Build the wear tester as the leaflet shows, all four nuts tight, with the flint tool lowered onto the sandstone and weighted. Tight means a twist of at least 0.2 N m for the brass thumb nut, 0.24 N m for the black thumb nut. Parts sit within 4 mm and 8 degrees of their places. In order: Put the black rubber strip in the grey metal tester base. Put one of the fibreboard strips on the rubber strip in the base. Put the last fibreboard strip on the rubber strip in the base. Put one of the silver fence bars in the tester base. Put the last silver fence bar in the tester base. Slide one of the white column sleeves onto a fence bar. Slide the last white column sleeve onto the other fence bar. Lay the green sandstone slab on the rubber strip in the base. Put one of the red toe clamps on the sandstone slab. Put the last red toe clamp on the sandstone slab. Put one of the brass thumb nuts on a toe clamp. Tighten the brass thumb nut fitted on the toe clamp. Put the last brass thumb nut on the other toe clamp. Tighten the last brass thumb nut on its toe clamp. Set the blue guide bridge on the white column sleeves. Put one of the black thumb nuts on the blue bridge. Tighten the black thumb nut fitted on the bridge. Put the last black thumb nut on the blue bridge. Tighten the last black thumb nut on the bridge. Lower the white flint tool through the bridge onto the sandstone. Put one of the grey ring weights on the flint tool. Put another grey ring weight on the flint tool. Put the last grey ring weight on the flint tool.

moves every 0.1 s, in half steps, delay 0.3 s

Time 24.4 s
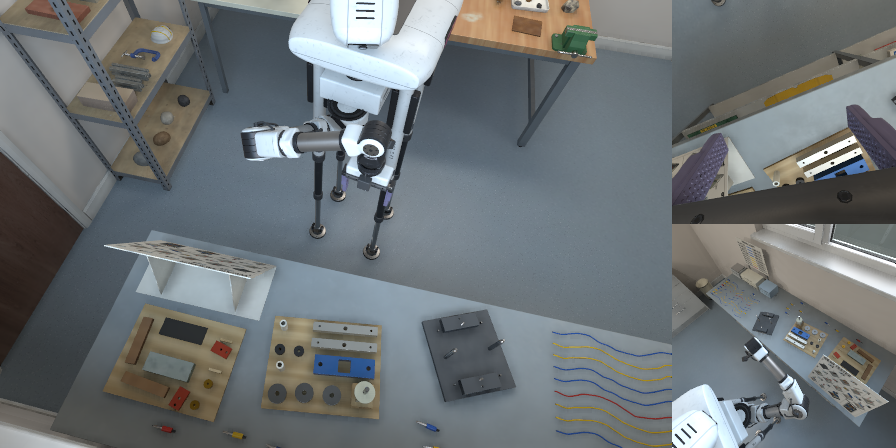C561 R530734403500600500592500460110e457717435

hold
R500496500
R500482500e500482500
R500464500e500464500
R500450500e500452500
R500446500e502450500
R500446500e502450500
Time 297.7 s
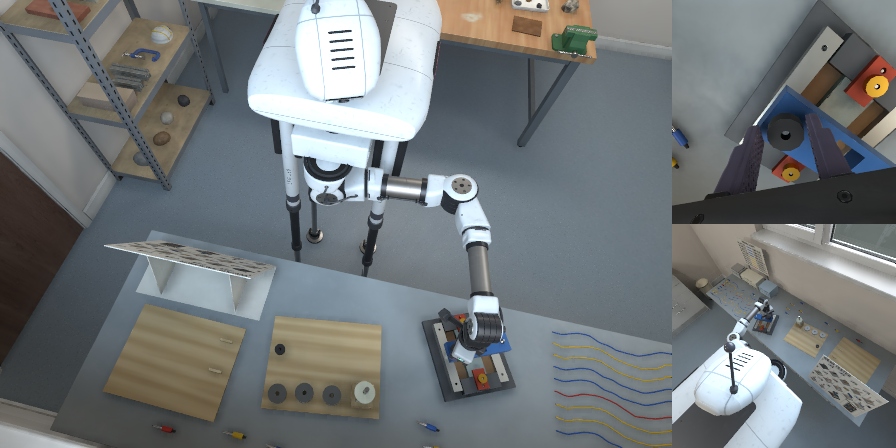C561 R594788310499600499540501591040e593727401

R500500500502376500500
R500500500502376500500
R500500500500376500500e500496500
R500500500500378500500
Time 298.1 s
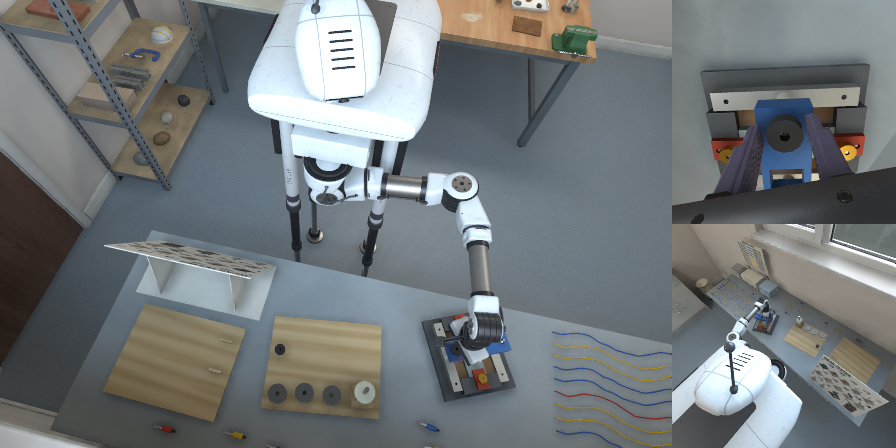C561 R594788310499600499455501589040e593725402

R500500500500378502500
R500500500500376502500
R502498500500376500500
R502498500502376500500
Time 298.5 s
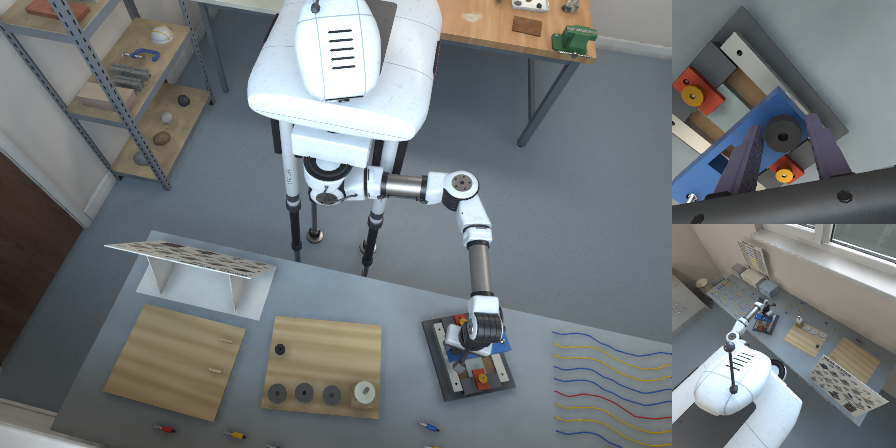C561 R594788310499600499402499521040e593723401

R500500500502376500500
R500500500500376500500
R500500500500376500500
R500500500500376502500
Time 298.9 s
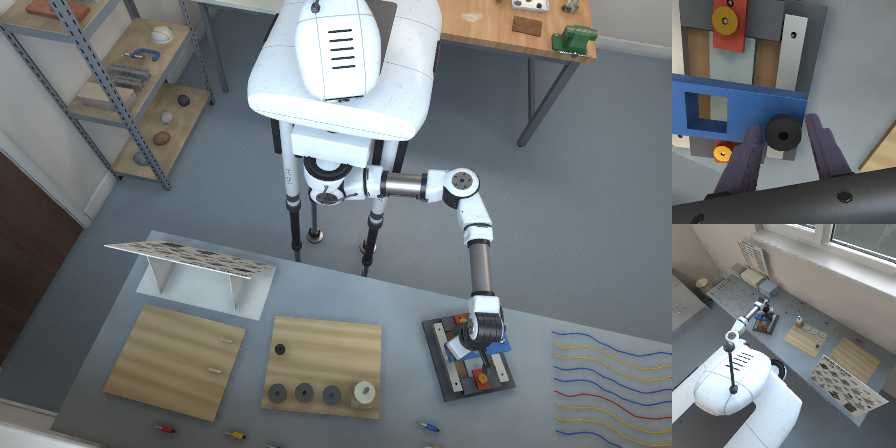C561 R594788310499600499422498438040e592720401

R500500500500376502500
R500500500502378500500
R500500500502378500500
R500500500500376500500
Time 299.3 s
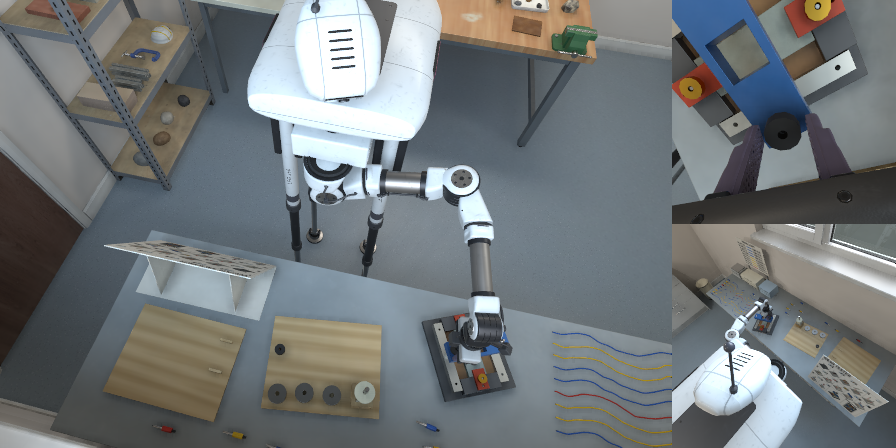C561 R594788310499600499499499400040e591716400

R500500502500382502460
R498498500500414502500
R500500500500452500500
R500500500500480500500
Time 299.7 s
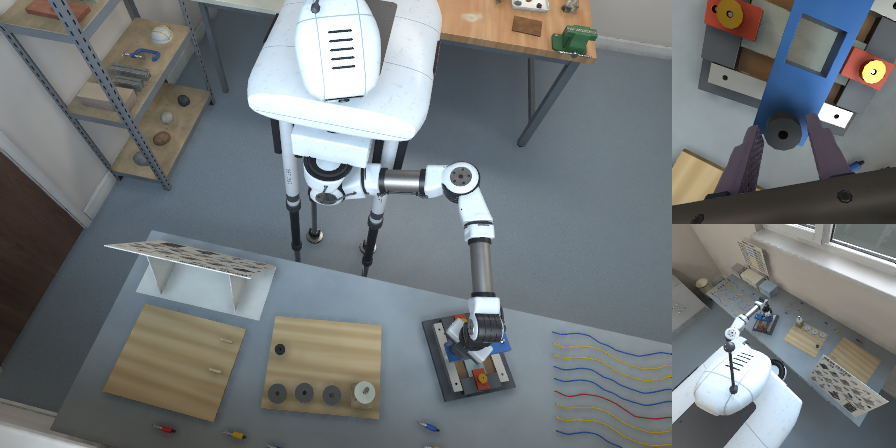C561 R594788310499600499576500435040e590711399

hold
hold
hold
hold
